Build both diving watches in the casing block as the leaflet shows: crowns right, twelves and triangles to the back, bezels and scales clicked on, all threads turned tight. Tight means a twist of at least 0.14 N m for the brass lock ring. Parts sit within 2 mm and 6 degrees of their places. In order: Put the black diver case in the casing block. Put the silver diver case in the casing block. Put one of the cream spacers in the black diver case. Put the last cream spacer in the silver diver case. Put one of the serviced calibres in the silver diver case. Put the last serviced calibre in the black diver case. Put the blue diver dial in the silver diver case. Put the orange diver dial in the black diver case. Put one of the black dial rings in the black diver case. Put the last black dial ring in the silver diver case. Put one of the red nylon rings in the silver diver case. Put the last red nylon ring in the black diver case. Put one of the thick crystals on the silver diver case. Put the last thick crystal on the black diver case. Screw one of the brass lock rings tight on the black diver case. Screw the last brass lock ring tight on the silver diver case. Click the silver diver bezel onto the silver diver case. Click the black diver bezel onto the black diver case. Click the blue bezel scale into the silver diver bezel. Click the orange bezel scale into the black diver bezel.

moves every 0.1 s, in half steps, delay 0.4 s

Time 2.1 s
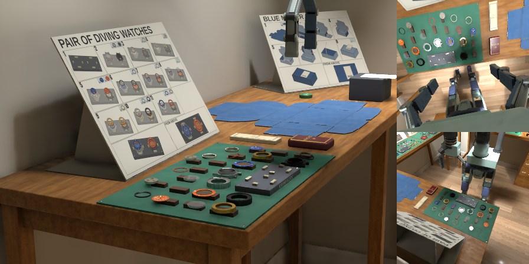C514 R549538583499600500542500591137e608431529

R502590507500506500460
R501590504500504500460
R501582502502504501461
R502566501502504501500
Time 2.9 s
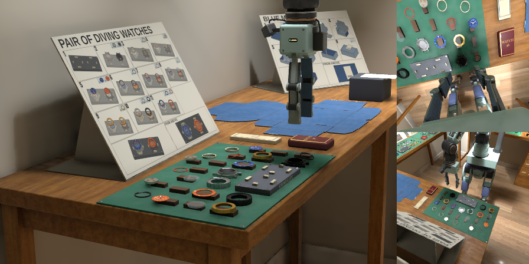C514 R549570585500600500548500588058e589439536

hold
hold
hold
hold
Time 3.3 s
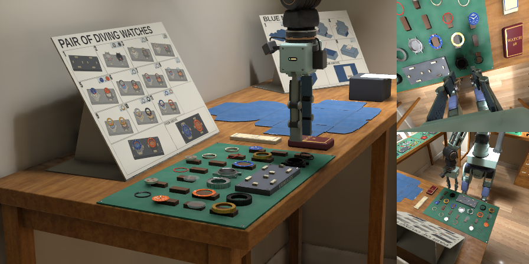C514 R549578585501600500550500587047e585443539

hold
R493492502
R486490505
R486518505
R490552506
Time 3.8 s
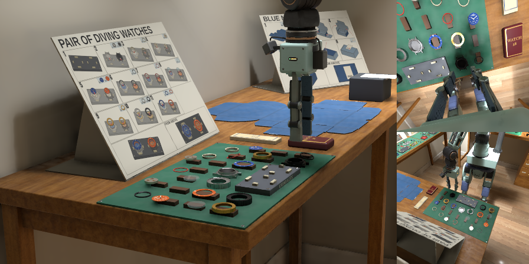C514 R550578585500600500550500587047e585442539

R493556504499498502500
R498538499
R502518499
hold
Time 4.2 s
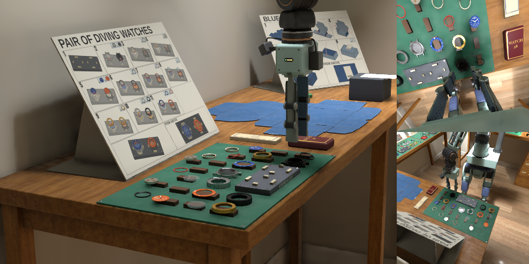C514 R547580586500600500550500587047e583443539

hold
hold
hold
R500510500
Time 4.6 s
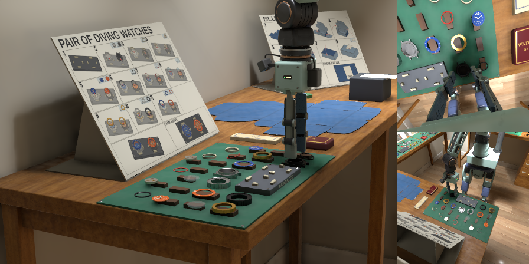C514 R547587586500600500549500587047e579448544

R500518500
R499520502
R499514502
R500508500
R501502498
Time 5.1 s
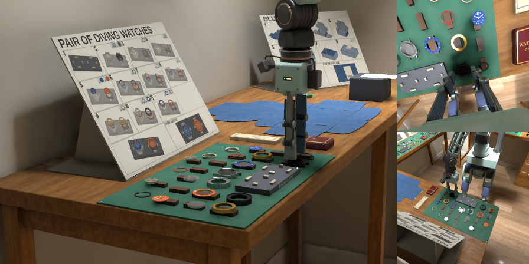C514 R547588586500600500549501587047e579448544

R501500498501500498500
hold
R500500500
hold
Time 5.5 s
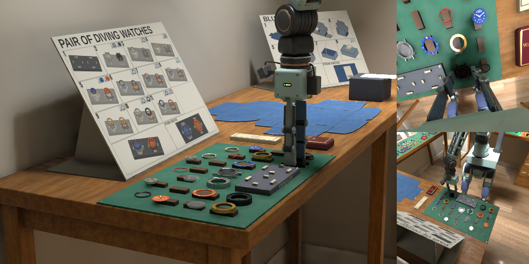C514 R547591586499600500549500587047e577450545

hold
R502500501
hold
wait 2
R500500500500500500484
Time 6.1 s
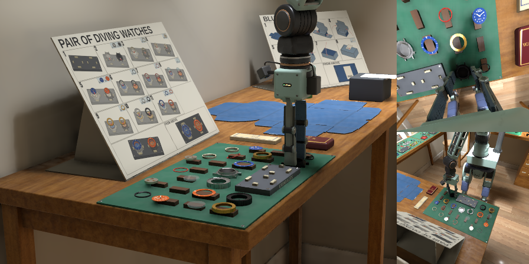C514 R547591586500600500549500587047e577450545

hold
hold
hold
hold
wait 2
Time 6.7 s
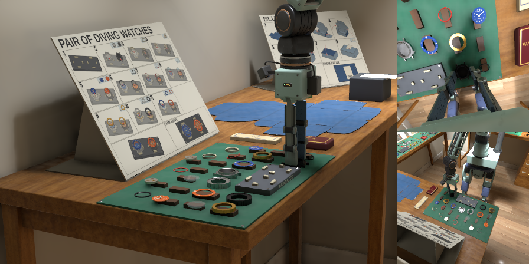C514 R547591586500600500549500587037e577450545

hold
R499486498
R496472493
R481464470e508482461
R465466445500498500500
R453480428
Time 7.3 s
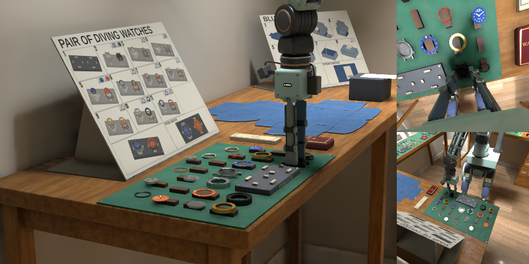C514 R547591586500600500549500587036e577450545

R453496428
R463506445500498500500
R478508465
R491506485
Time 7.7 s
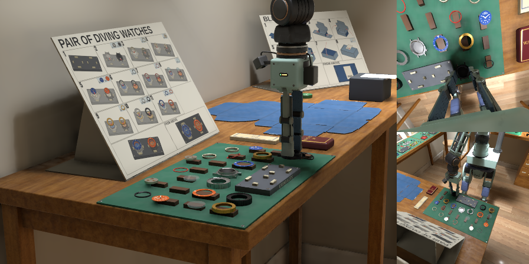C514 R543584580500600500548500588036e579446538

hold
R500500500
hold
hold
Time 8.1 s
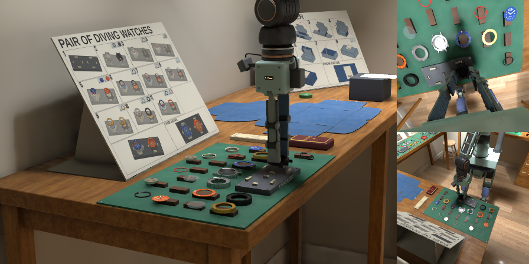C514 R535584567501600500547499588036e576447531

hold
hold
R500506500
R501512498
R501512498
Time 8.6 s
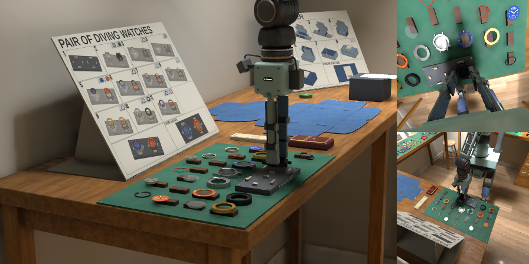C514 R535585567500600500547500588036e576447531

R500510500
R500506500
R498504499
hold
hold
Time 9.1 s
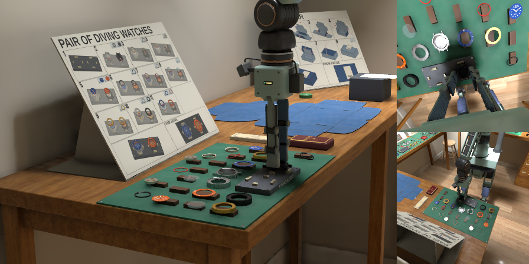C514 R535587567500600500547500588036e575448531

hold
R500500500500500500510
R500500500500500500508
hold
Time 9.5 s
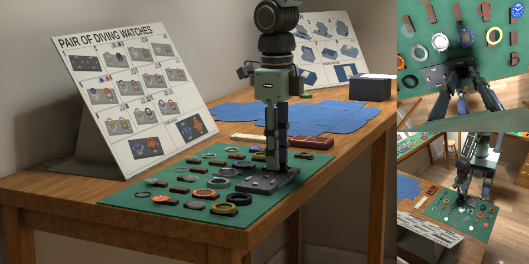C514 R534588567500600500547500588036e574449531

hold
hold
hold
R498492499500500500503
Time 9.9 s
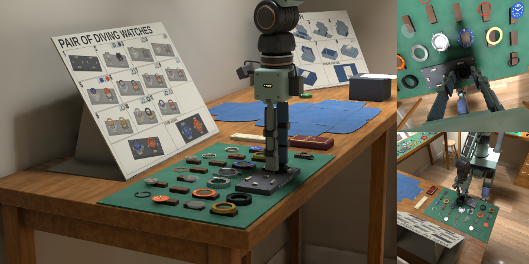C514 R534588567500600500547500588044e574449531

R494482500
R472480503
R447486507500502500500
R425494510
R415500511
R423506509
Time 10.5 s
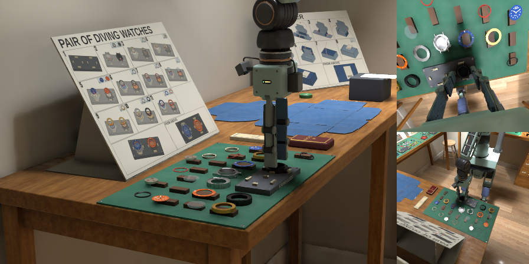C514 R533585567500600500547500588047e575448531

R436510506
R458514504501502502500
R479516503
hold
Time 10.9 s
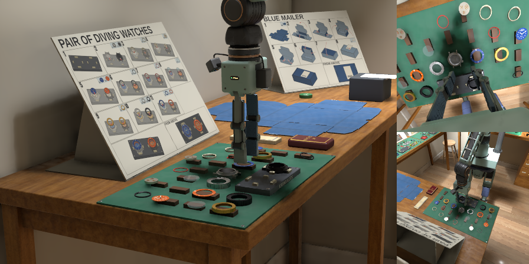C514 R517584569501600500548500588047e569453530

R498502499499500502500
R500500500
hold
hold
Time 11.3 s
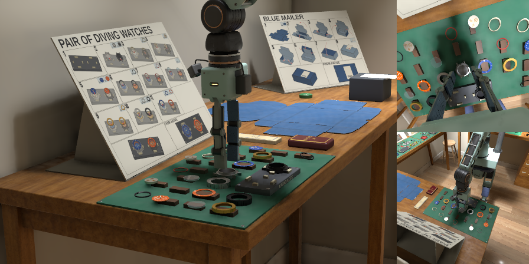C514 R509587570501600500549499587047e563460531

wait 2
R500508500
R500516500
R500518500
R500514500
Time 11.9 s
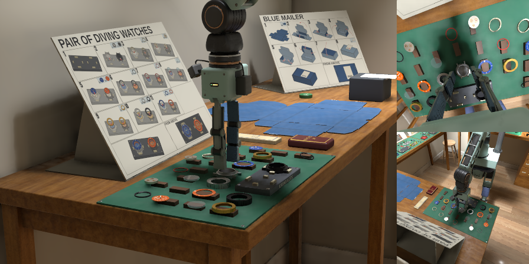C514 R509587570500600500549500587047e563460531

R500508500
hold
hold
R500500500500500500484
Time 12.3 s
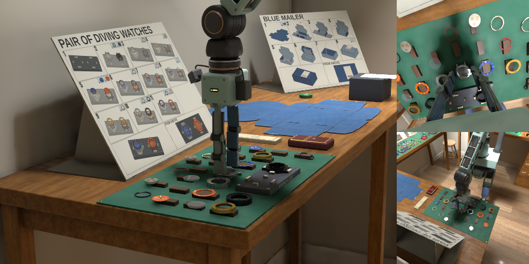C514 R509590570500600500549500587047e562461532

hold
hold
hold
hold
hold
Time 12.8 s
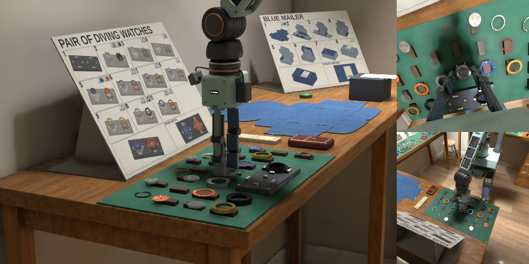C514 R509591570500600500549500587045e561461532

R500500500500500500494
hold
hold
hold
hold
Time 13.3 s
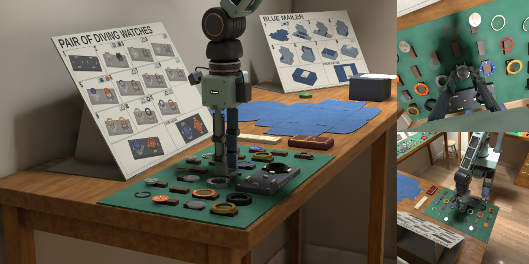C514 R509591570500600500549500587036e561461532

R500490500
R503478497e507488487
R512466485
R524462465
R541472446
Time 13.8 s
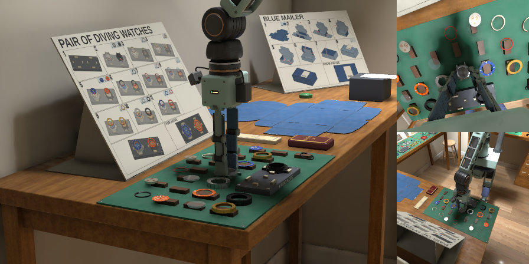C514 R509590570500600500549500587036e561461532

R551488432
R549498432
R542502443
R531506460
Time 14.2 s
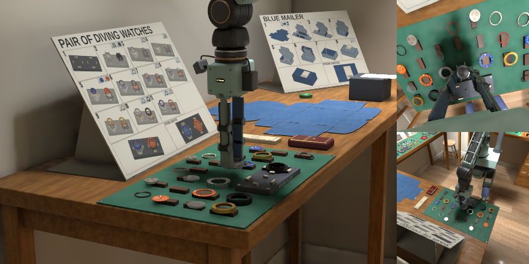C514 R513584564499600500549500587036e565456528

R516510477
R507514489
R501514498
R499512502
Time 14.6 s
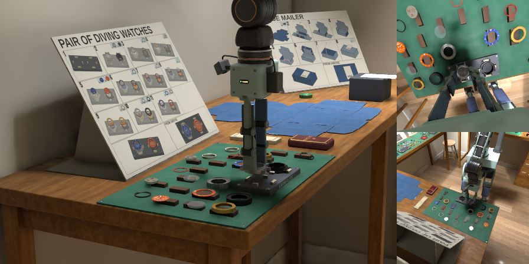C514 R523583551499600500549500587036e573449521

R500510500
R500508500
hold
hold
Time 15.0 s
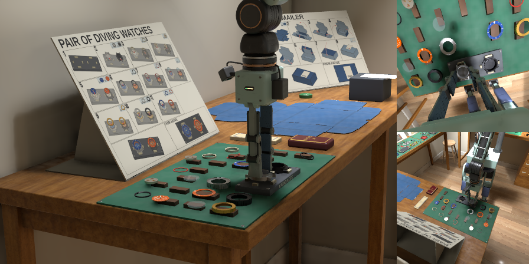C514 R524586549500600500549500587036e573449520

R500500500
hold
hold
R500500500500500500510
R500500500500500500508
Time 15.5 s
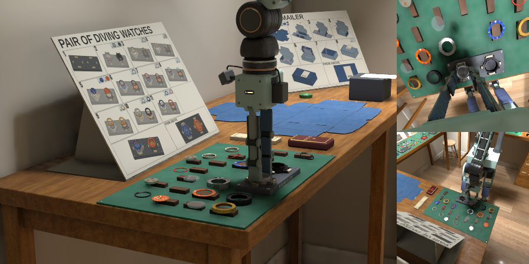C514 R524588549500600500549500587036e571450521

hold
hold
hold
hold
hold
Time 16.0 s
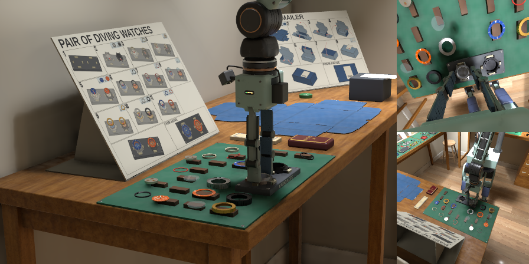C514 R524588549500600500549500587045e571450521

hold
R499490504500500500497
R495480511
R485480533
R477486558
R470494577
R464498590
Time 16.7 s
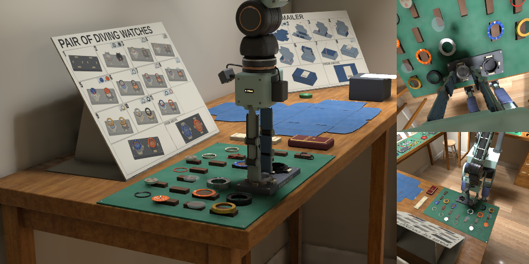C514 R524586550500600500549500587041e572450521

R464502592
R463502594
R464502592e472540544
R463500594e473546547
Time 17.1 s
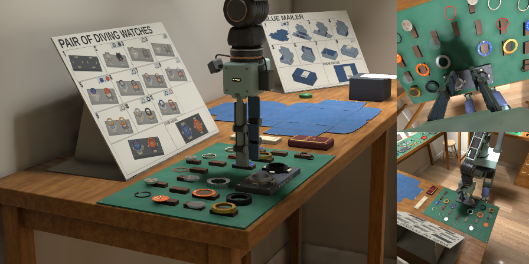C514 R518584563500600500549500587041e570451526

R462502591e477548550
R464502592e478552554
R466510582
R472518567
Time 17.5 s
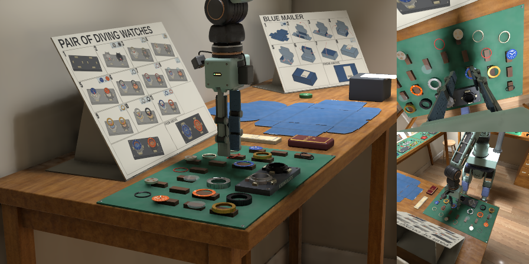C514 R511584584501600500549500587041e564460537

R483522541
R493522521
R497512505
hold
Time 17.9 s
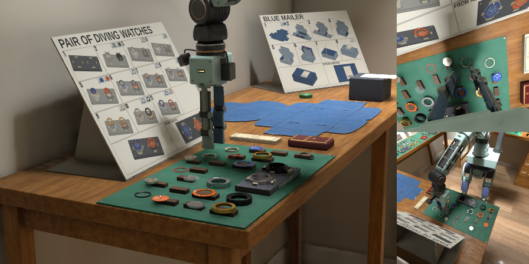C514 R503585603501600500549500587041e559472549

R500500500
hold
R500502500
R500510500
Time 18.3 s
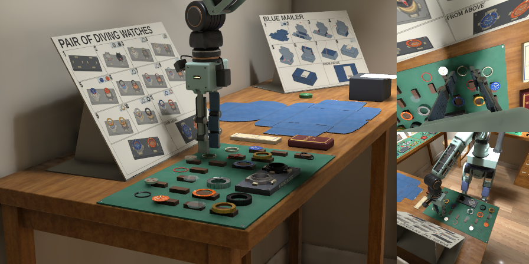C514 R501588607500600500549500587041e557478553

R500518500
R498520499
R498514499
R500508500
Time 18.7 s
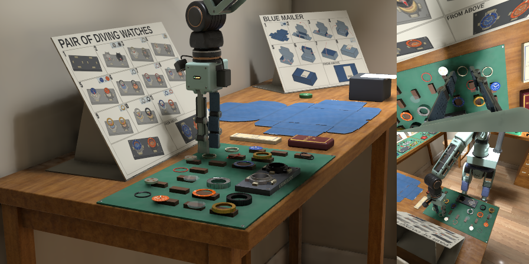C514 R501589607500600500549500587041e557477553

hold
hold
R500500500500500500486
hold
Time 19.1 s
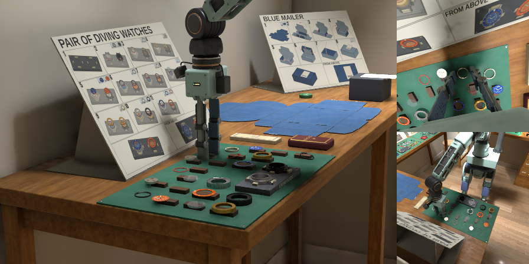C514 R501592607500600500549500587041e556480554

hold
hold
hold
R500500500500500500496
hold
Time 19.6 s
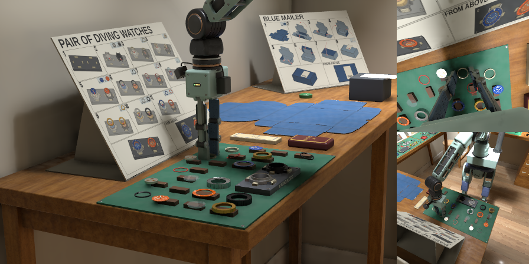C514 R501593607500600500549500587031e556480554

hold
R500488500
R503474497
R515458481
R530454462
R548466442
R560486429
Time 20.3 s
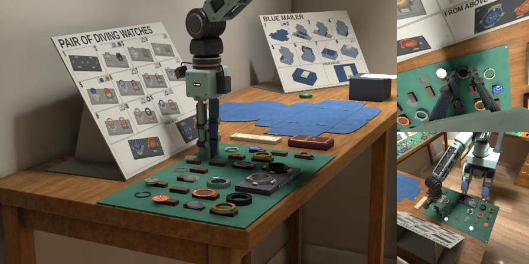C514 R501592607500600500549500587031e556479554

R566496422
R566498420
R569500419
R566500422e532456455
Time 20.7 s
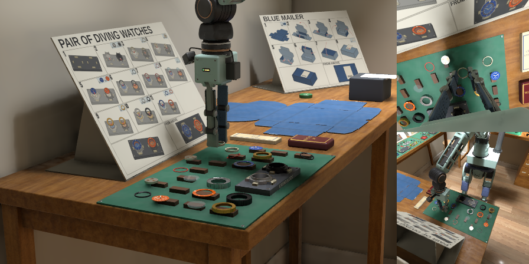C514 R508583599499600501549500587031e561467547

R560500429
R551502439
R536508456
R521512474
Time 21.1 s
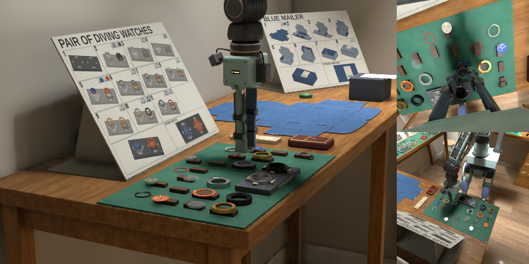C514 R522583582499600501549500587031e570454537

R509514490
R503512497
R500508500
R499504502
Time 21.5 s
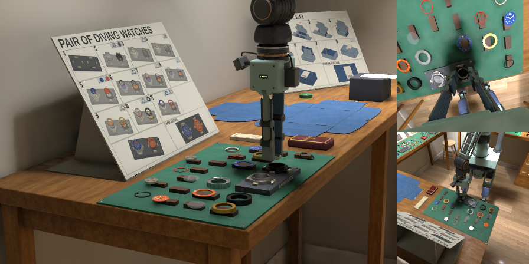C514 R533584568499600501549500587031e575447531

R499502502
R500502500
hold
hold
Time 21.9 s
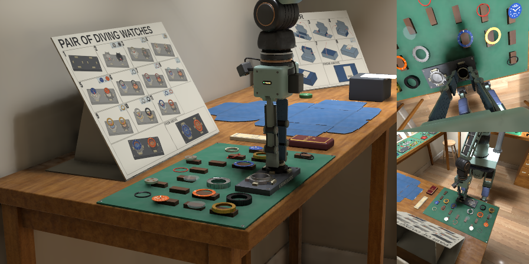C514 R534586567500600500549500587031e575448531

R500500500500500500510
R500500500500500500508
hold
hold
hold
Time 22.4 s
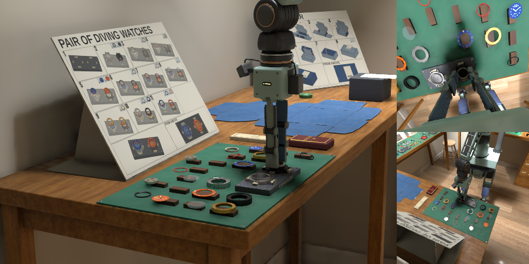C514 R534587567500600500549500587031e574448531

hold
R498490506500500500503
R494482515
R483484541
R474492570
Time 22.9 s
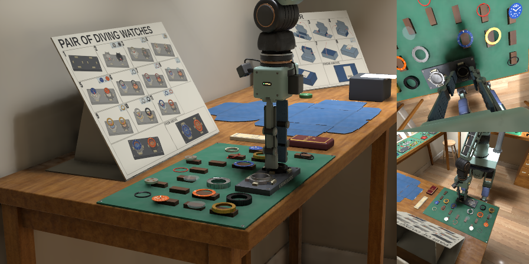C514 R534587567500600500549500587039e574448531

R469498589
R465500596
R464500600
R464502600
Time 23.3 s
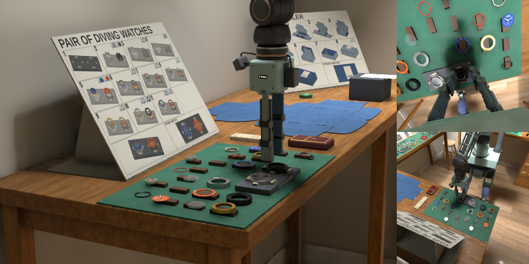C514 R532584573500600500549500587041e575448532

R464502600
R464502600
R467508589
R472516577
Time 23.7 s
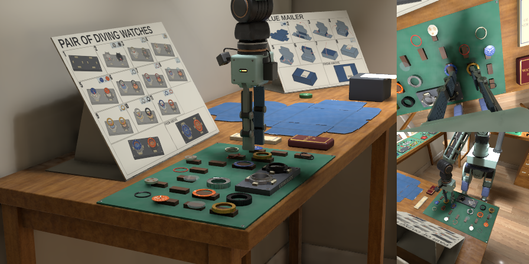C514 R524584594500600500549500587042e569456543

R481522549
R490524522
R497514505
R499504502
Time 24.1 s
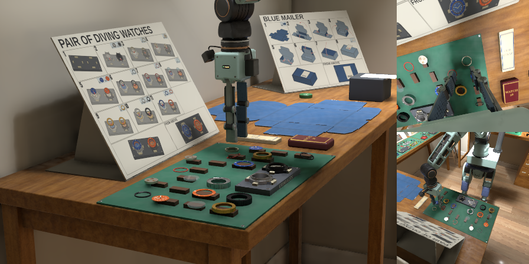C514 R517585615501600500549500587042e564468556

hold
hold
hold
hold
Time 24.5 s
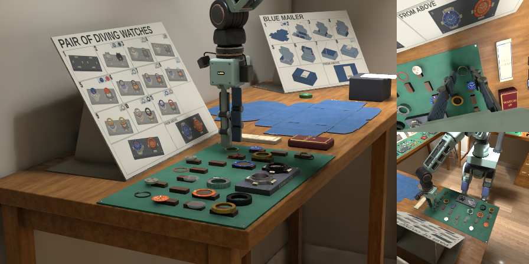C514 R515588620500600500549500587042e563475561

R500510500
R500518500
R500520500
R498514499
R498508499
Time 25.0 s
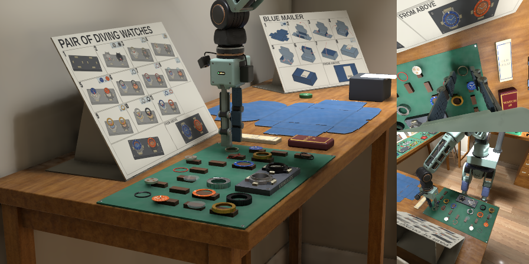C514 R515589620500600500549500587042e563475561

R500502500
hold
hold
R500500500500500500485
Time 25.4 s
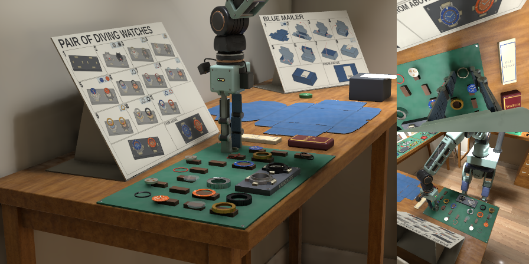C514 R515592620500600500549500587042e562477562

hold
hold
hold
hold
hold
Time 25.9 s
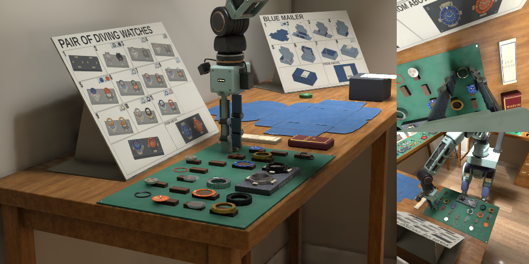C514 R515592620500600500549500587035e562477562

R500488500e498498493
R501474496
R502460478
R505454458
R510468430
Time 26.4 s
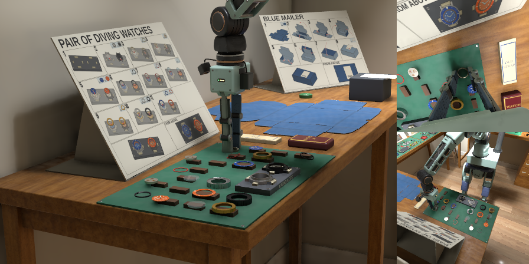C514 R515592620500600500549500587031e562477562

R513486410
R513496402
R513498400
R513500400
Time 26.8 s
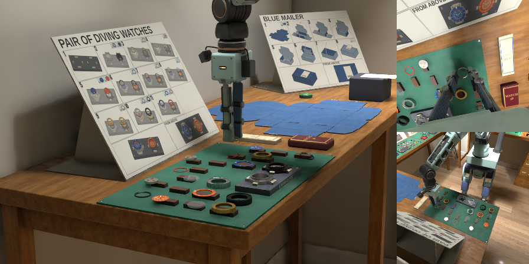C514 R516584613499600501549500587031e563470557

R513500400
R513500400
R515498403
R513500400
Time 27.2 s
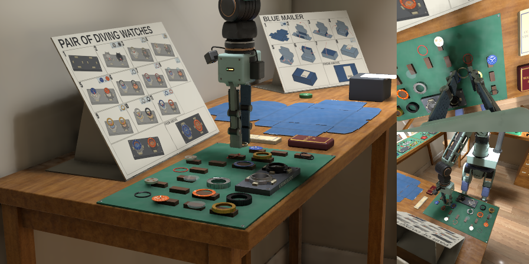C514 R518583592499600501549500587031e566459544

R513500402e513480443
R511502410
R509504424
R507508448
